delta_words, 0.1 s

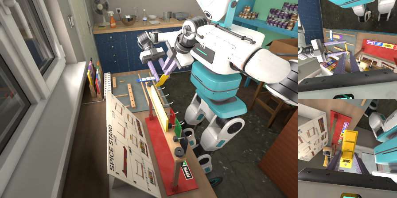R 60 412 733, 37 59 -72, 90 -4 43, 49. L 72 337 667, -27 82 51, 37 57 -73, 17. Base. Camera 664, -2 60 80, 100 3 0

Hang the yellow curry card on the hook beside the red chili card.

R right 2 up 4 near 4 tipnear 2 ccw 2 tipleft 1 close 3 L right 0 tipaway 0
